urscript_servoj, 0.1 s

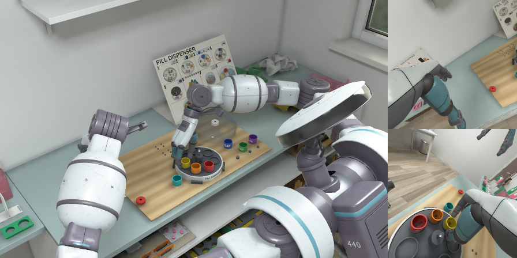R joints 118 37 -80 100 108 -67 -43, 693 10 66, 0 0 -100, -20 98 0, 23, tips 21 28 153, 22 88 155, 9 54 89. L joints 125 81 -59 125 81 -88 43, 613 383 288, 0 0 -100, -100 0 0, 119, tips 22 14 152, 30 -130 154, 6 -130 154. Torso joints 276. Base. Camera -297 808 1147, 61 -52 -59, -65 -76 0
servoj([2.0590, 0.6447, -1.4046, 1.7446, 1.8930, -1.1775, -0.7479]) # right
rq_move(206) # right
set_thumb([0.021, 0.028, 0.153]) # right
set_index([0.022, 0.088, 0.155]) # right
set_middle([0.009, 0.054, 0.089]) # right
servoj([2.1788, 1.4102, -1.0223, 2.1853, 1.4215, -1.5337, 0.7501]) # left
rq_move(0) # left
set_thumb([0.022, 0.014, 0.152]) # left
set_index([0.030, -0.130, 0.154]) # left
set_middle([0.006, -0.130, 0.154]) # left
set_torso([0.276])
set_base([0.000, 0.000, 0.0000])

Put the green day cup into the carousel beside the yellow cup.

set_thumb([0.021, 0.027, 0.153]) # right
set_middle([0.009, 0.054, 0.092]) # right
